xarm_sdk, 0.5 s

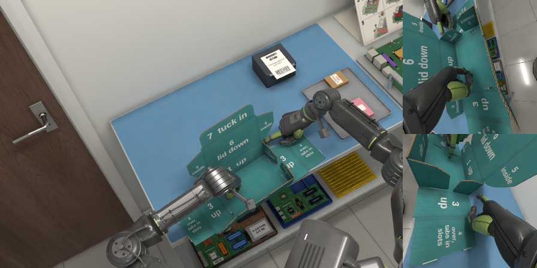R 615 -114 852, -2 -2 -100, 21 98 -3, 0, tips 32 82 89, 27 143 97, 5 40 64, -10 37 59, -22 38 55. L 456 152 890, -4 37 -93, -69 66 29, 0, tips 33 -78 95, 30 -99 125, 6 -40 64, -10 -37 59, -22 -37 55. Base. Camera -195 181 2231, 56 -1 -83, -21 -97 -13
right.set_servo_cartesian([615.2, -114.1, 851.9, -178.5, -0.7, 167.6])
right.set_gripper_position(0)
right.move_thumb(31.8, 81.7, 89.4)
right.move_index(26.8, 143.2, 96.9)
right.move_middle(5.2, 40.5, 64.1)
right.move_ring(-9.8, 37.5, 58.6)
right.move_little(-22.2, 37.7, 54.7)
left.set_servo_cartesian([456.5, 152.5, 889.9, 162.4, 13.0, -138.2])
left.set_gripper_position(0)
left.move_thumb(32.8, -77.9, 94.7)
left.move_index(29.9, -98.7, 125.1)
left.move_middle(5.7, -40.3, 63.9)
left.move_ring(-9.7, -37.3, 59.1)
left.move_little(-22.0, -37.1, 54.7)
base.move(0.0, 0.0, 0.0)

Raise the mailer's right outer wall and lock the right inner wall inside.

right.set_servo_cartesian([603.7, -102.4, 851.6, -178.8, -0.6, 172.6])
right.move_thumb(31.7, 81.8, 89.2)
right.move_index(26.7, 143.0, 97.3)
right.move_middle(5.2, 39.7, 64.3)
right.move_ring(-9.9, 37.5, 58.6)
right.move_little(-22.1, 37.6, 54.8)
left.set_servo_cartesian([453.2, 152.2, 890.7, 161.9, 13.1, -138.3])
left.move_thumb(33.6, -78.1, 94.1)
left.move_index(28.9, -108.9, 121.5)
left.move_middle(5.7, -40.3, 63.8)
left.move_ring(-9.6, -37.4, 59.3)
left.move_little(-21.7, -37.1, 55.1)
base.move(-0.1, -0.1, 0.0)
